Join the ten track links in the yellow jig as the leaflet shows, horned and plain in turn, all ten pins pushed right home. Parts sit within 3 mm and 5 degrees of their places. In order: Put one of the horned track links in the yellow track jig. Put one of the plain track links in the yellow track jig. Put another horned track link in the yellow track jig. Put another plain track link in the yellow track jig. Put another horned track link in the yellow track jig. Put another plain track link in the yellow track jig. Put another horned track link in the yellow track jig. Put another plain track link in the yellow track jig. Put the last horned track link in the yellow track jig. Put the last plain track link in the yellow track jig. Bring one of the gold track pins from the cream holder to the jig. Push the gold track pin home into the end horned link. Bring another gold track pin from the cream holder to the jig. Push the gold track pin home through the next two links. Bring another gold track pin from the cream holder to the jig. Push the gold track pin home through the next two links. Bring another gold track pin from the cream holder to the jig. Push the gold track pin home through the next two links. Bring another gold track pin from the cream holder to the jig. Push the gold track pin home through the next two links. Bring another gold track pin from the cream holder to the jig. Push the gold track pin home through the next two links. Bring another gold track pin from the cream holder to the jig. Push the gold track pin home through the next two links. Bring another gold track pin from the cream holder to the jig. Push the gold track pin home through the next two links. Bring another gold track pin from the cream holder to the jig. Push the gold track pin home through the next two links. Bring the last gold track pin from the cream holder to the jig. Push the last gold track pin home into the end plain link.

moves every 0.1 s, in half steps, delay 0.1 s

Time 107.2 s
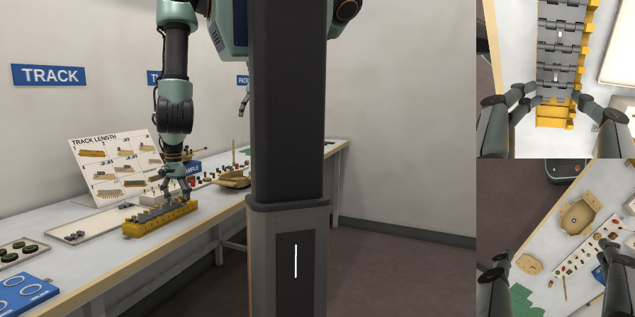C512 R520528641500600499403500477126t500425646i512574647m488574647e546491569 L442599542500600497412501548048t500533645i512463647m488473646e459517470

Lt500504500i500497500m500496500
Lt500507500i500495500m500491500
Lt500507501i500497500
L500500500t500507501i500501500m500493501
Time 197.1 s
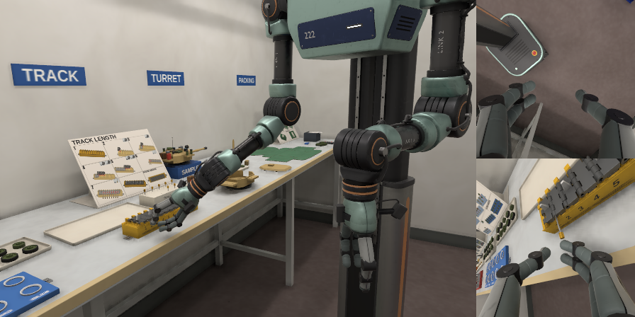C512 R437600491425566501557563553014t500484646i512515647m488515646e536519532 L556587395504600502495502400062t500540646i512461647m488461647e616519442

R487496511
R484496512
R480496514i500501500
R480498514
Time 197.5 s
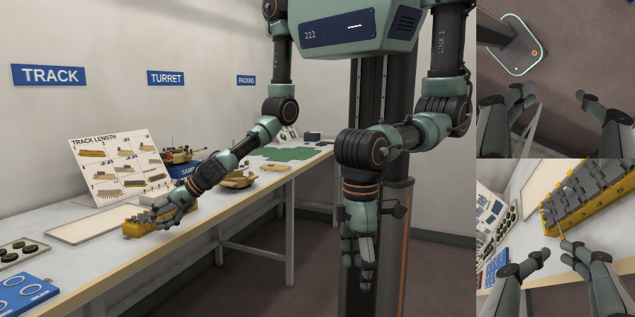C512 R435599493425566501556563553014t500484646i512515646m488515646e534519533 L556587395504600502495502400062t500540646i512461647m488461647e616519442

R477496517
R474496517
R476500518
R476500518
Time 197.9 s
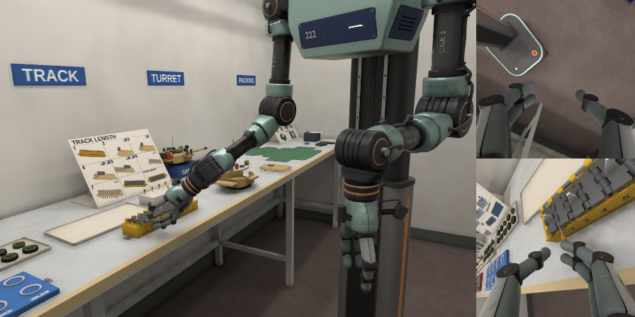C512 R432599494425566501556563553014t500484646i512515646m488515646e531519534 L556587395503600502495502400062t500540646i512461647m488461647e616519442

R479498516
R481496512i500500501
R487498511
hold
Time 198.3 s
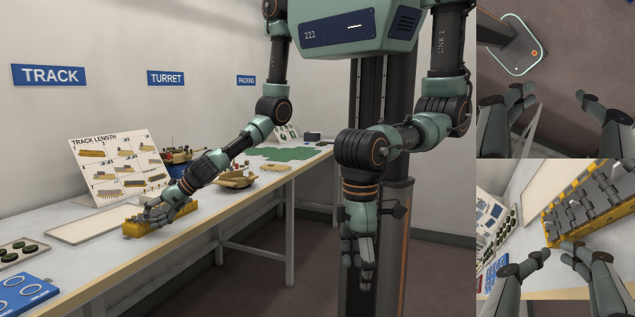C512 R430599496425566501556563553014t500484646i512515646m488515646e529519534 L556587395504600502495502400062t500540646i512461647m488461647e616519442

hold
hold
R504494500
R517484494499500502500
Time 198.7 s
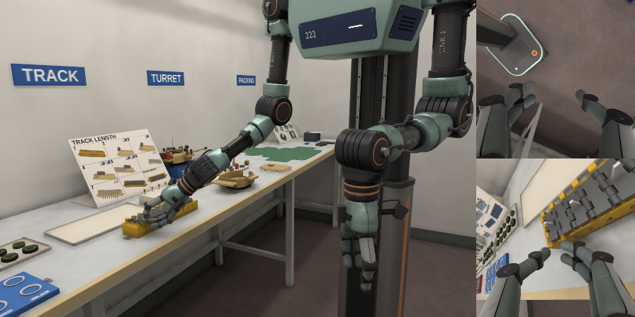C512 R430599496425566501556563553014t500484646i512515646m488515646e530519534 L556587395503600502495502400062t500540646i512461647m488461647e616519442

R517450498495506501500
R512418511488514500500
R505418535474532501500
R502442557458552501500
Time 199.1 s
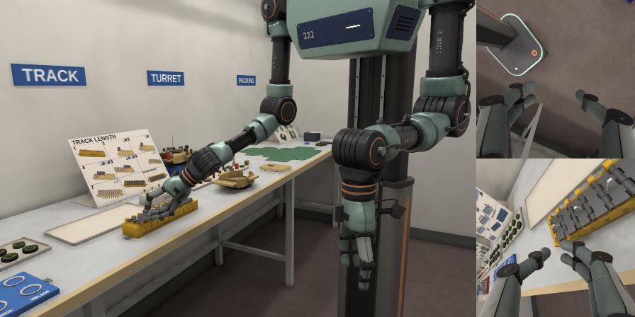C512 R432588497425566502560567545014t500484646i512515647m488515646e536519541 L555587395504600502495502400062t500540646i512461647m488461647e616519442

R501470567451562502500
R499488571447566504500
R499498571448566507500
R499496571449566508500
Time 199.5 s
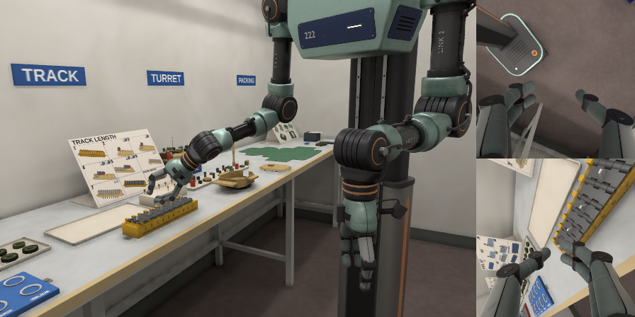C512 R432582513427567513565574483014t500484646i512515647m488515646e535517550 L556587395504600502495502400062t500540646i512461647m488461647e616519442

R501496570448568510500
R501496570449568512500
R501496570450568515500
R501496570452566516500
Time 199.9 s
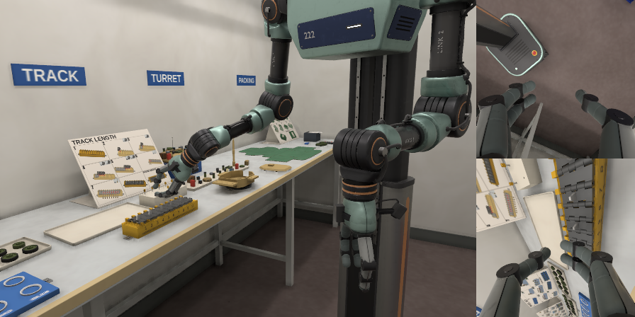C512 R432582526430568522543565437014t500484646i512515647m488515646e533514558 L556587395504600502495502400062t500540646i512461647m488461647e616519442

R500496569452566519500
R500496569454566520500
R500496569453566521500
R501496570454568524500
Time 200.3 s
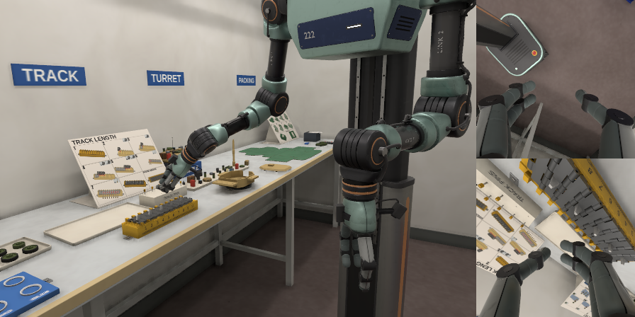C512 R431581542434567532492537407014t500484646i512515647m488515646e530510566 L556587395504600502495502400062t500540646i512461647m488461647e616519442

R501498570456568525500
R502496568456566528500
R500496569457566531500
R500496569459566532500
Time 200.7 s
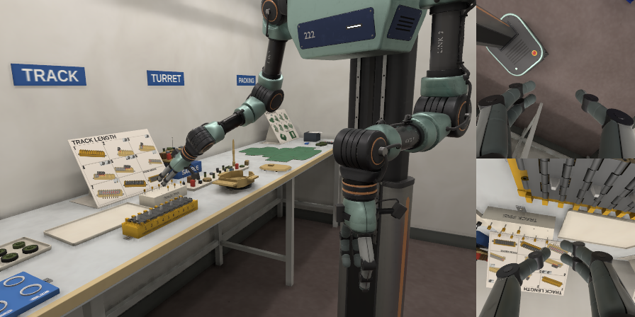C512 R432581555438567541450506414014t500484646i512515647m488515646e526506572 L556587395504600502495502400062t500540646i512461647m488461647e616519442

R500496569458566533500
R501496570459566534500
R501498570460566537500
R500502569464564539500
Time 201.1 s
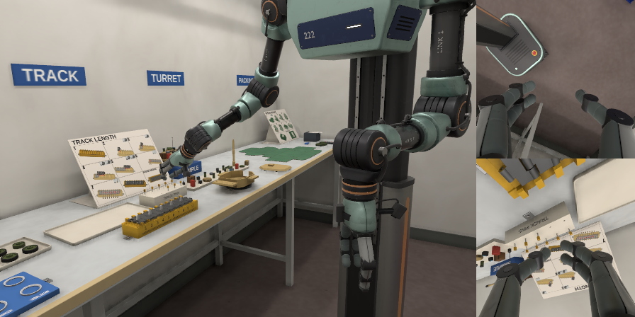C512 R431581570443566550420469449014t500484646i512515647m488515646e523502577 L556587395504600502495502400062t500540646i512461647m488461647e616519442

R494520566468554535500
R488540558477542528500
R485552542487524515500
R486556524
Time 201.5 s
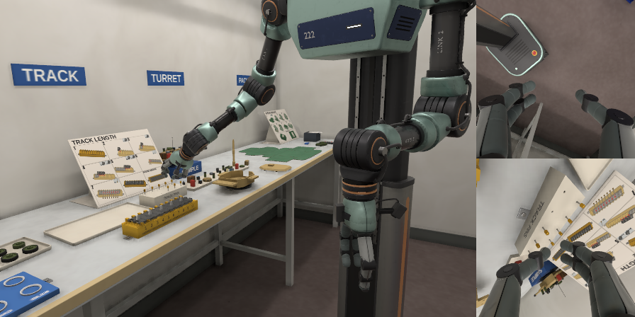C512 R429587583448564557418443488014t500484646i512515647m488515646e519503574 L556587395504600502495502400062t500540646i512461647m488461647e616519442

R491546511
R498532503500500500500
R502516501
hold
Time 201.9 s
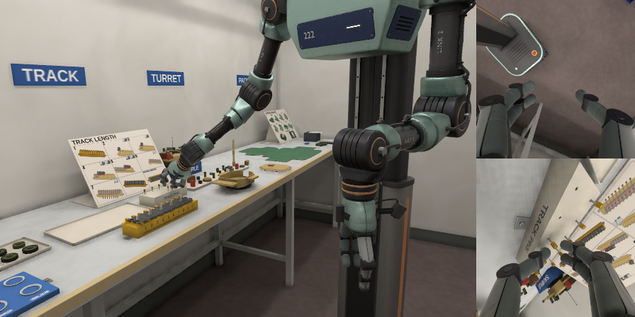C512 R427596586448564557418443490014t500484646i512515647m488515646e516507568 L555587395504600502495502400062t500540646i512461647m488461647e616519442

hold
hold
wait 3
R501496498
hold
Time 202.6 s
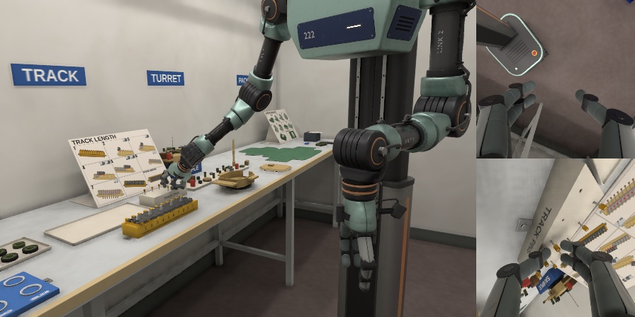C512 R427596586448564557418443490014t500484646i512515647m488515646e516507568 L556587395504600502495502400062t500540646i512461647m488461647e616519442

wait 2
Rt500506500i500494500m500495500
hold
Ri500494499
Rt500506499i500494499m500495500
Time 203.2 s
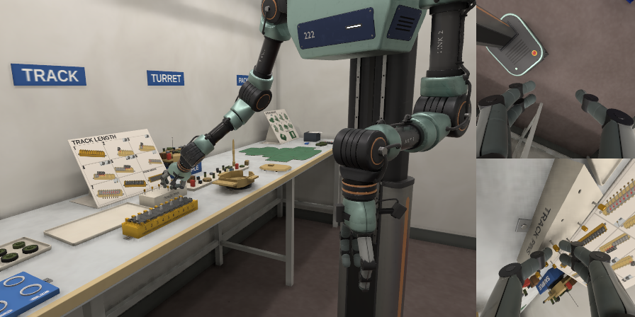C512 R427596586448564557418443490005t500489646i512511647m488511647e516507568 L556587395504600502495502400062t500540646i512461647m488461647e616519442

Rt500506500i500494500m500495500
Rt500501500i500499500m500495500
Rt500502499i500498499m500499500
Rt500505497i500495497m500499499
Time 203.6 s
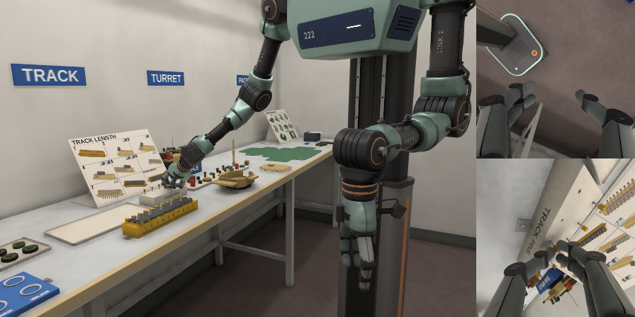C512 R427596586448564557418443490000t500491646i512510648m488506647e516507568 L556587395504600502495502400062t500540646i512461647m488461647e616519442

Rt500508496i500492497m500497498
Rt500509496i500492497m500496498
R502484501i500491496m500496498
R502460501
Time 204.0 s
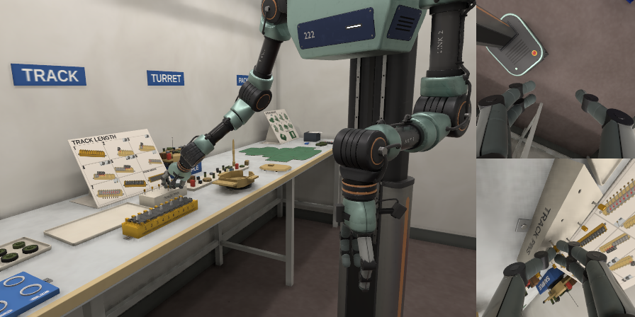C512 R427596586448564557418443490000t500493645i512509647m488504645e517506569 L556587395504600502495502400062t500540646i512461647m488461647e616519442

R502432501
R503410502
R508410486506490494500
R511426460514470483500
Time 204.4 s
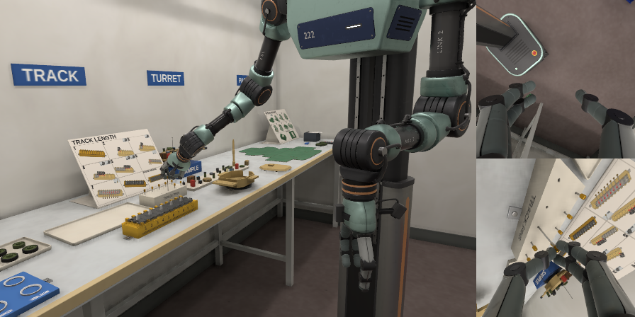C512 R427579585448564556418444487000t500493645i512509647m488503645e518497581 L556587396504600502495502400062t500540646i512461647m488461647e616519442

R515454437525452473500
R518484425533442466500
R523502416536436465500
R520508417537434468500
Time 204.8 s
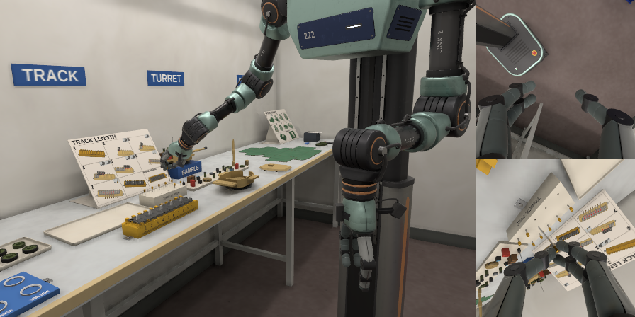C512 R430574572443566549419466451000t500493645i512509647m488503645e521497583 L556587395504600502495502400062t500540646i512461647m488461647e616519442

R520510417539432469500
R520510417539434472500
R520510417541432473500
R520508417542432476500
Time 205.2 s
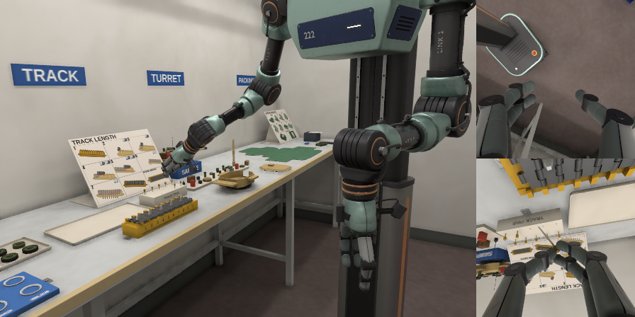C512 R434577552436567537454505411000t500493645i512509647m488503645e529505575 L556587395504600502495502400062t500540646i512461647m488461647e616519442

R520508417542432478500
R521510415544430479500
R519510419545432482500
R519510419546432485500
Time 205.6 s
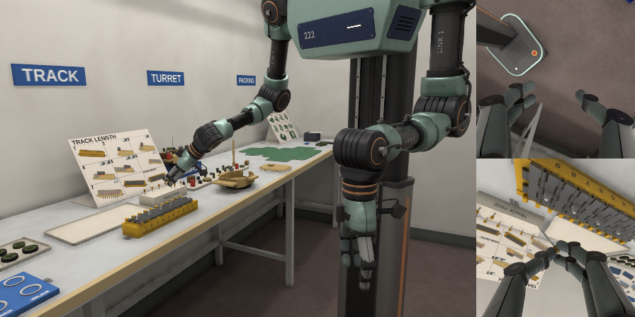C512 R438580534431568525504538408000t500493645i512509647m488503645e537511566 L556587395504600502495502400062t500540646i512461647m488461647e616519442

R521510420545432486500
R521510420545432489500
R519510419548432493500
R519510419549432496500
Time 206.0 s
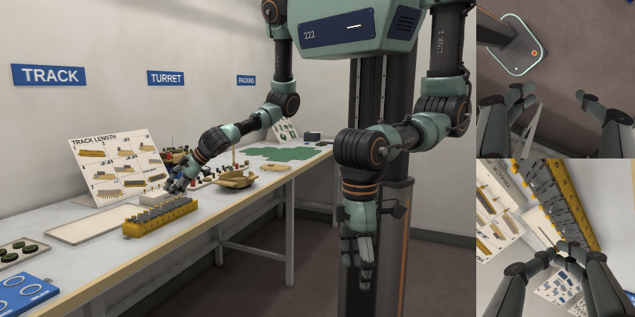C512 R441582519428568514543560432000t500493645i512509647m488503645e543515555 L556587395504600502495502400062t500540646i512461647m488461647e616519442

R520516417550432497500
R519524419549432498500
R515540435539444500500
R508560458527462502500
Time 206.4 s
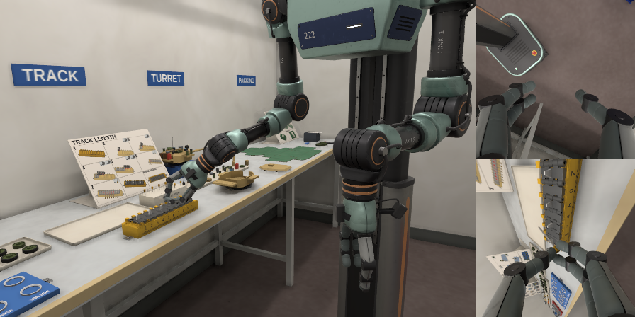C512 R445588500425567501566574488000t500493645i512509647m488503645e547517544 L556587395504600502495502400062t500540646i512461647m488461647e616519442

R502566480513480501500
R500560496504492500500
R501540503
R501516503
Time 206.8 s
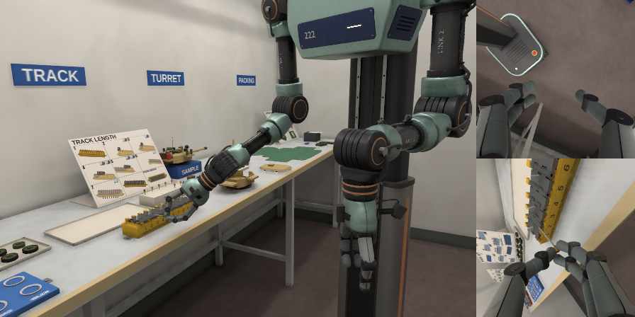C512 R445600498425566499566575498000t500493645i512509647m488503645e543519539 L556587395504600502495502400062t500540646i512461647m488461647e616519442

R502502501
hold
hold
hold
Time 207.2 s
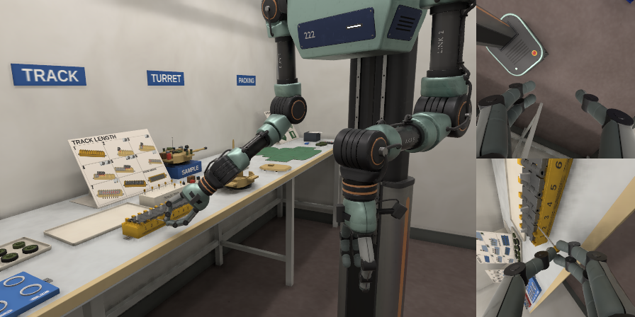C512 R445600498425566499566575498000t500493645i512509647m488503645e543519538 L556587395504600502495502400062t500540646i512461647m488461647e616519442

hold
hold
Rt500506497i500490496
R502500504
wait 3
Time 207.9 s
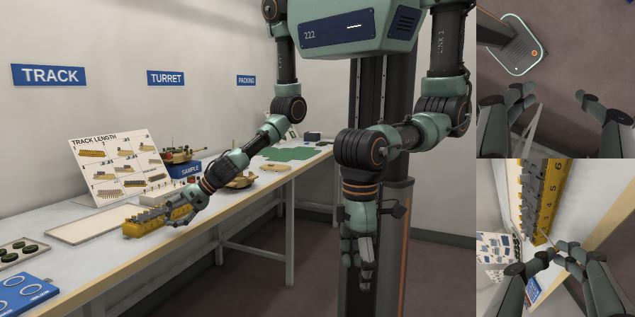C512 R445600498425566499566575498000t500493645i512509647m488503645e543519539 L556587395504600502495502400062t500540646i512461647m488461647e616519442

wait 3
R499498502502502504500
R497498501505504507500
R497498501505504507500
R496500502
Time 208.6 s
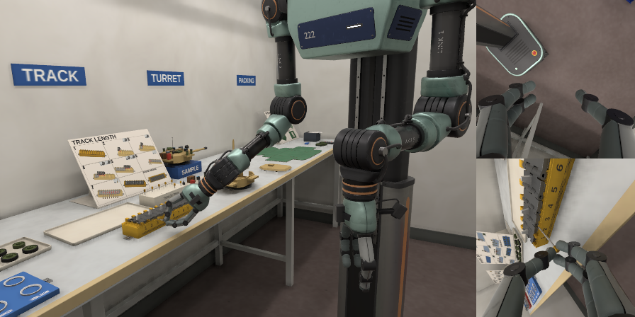C512 R444600498423564501564577499000t500493645i512509647m488503645e542519537 L556587395504600502495502400062t500540646i512461647m488461647e616519442

R495498504
R494498506
R497498505
R497498505
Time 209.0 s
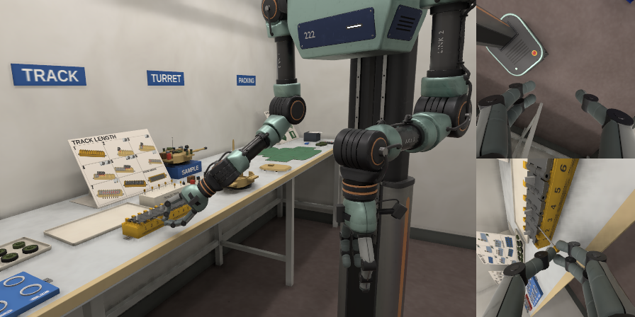C512 R443600499422563502563578499000t500493645i512509647m488503645e541519537 L556587395504600502495502400062t500540646i512461647m488461647e616519442

hold
hold
hold
hold
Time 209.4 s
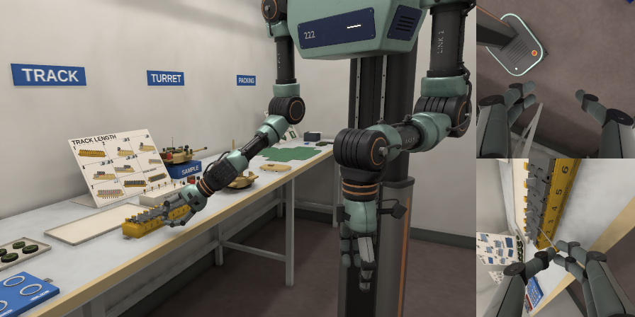C512 R443600499422563502563578499000t500493645i512509647m488503645e541519537 L556587395504600502495502400062t500540646i512461647m488461647e616519442

hold
R494500506
R487500511
R482498511
R485498510
R489498507
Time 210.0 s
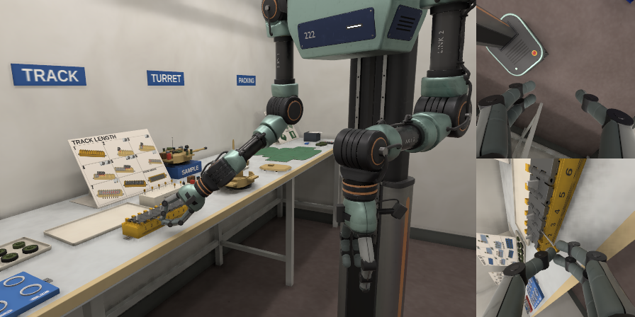C512 R440600501422563502563578499000t500493645i512509647m488503645e538519538 L556587395504600502495502400062t500540646i512461647m488461647e616519442

hold
hold
R501498503
hold
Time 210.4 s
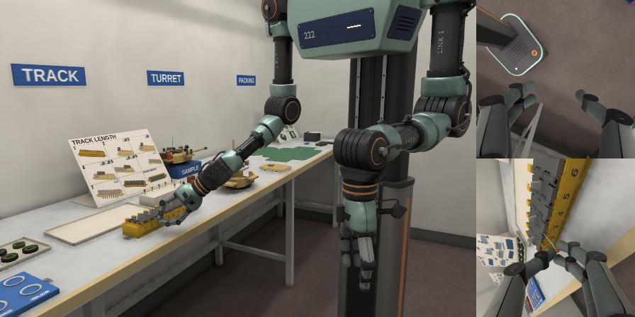C512 R439601502422563502563578499000t500493645i512509647m488503645e538519538 L556587395504600502495502400062t500540646i512461647m488461647e616519442

hold
Rt500505499i500492497
Rt500502500i500497499m500499500
Rt500499500i500501500m500501500
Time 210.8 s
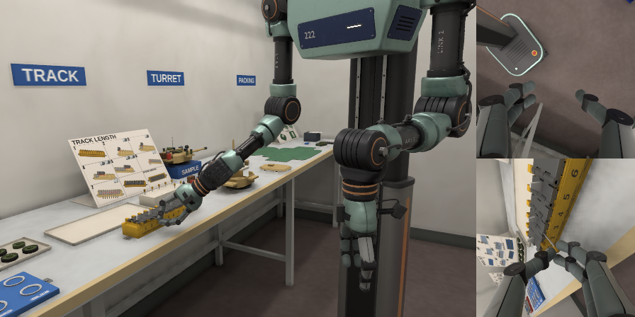C512 R439601502422563502563578499000t500492646i512509647m488503645e538519538 L556587395504600502495502400062t500540646i512461647m488461647e616519442

Rt500498499i500502500m500503500
Rt500496499i500503500m500504500
Rt500495499i500504499m500505500
Rt500494500i500505499m500507501
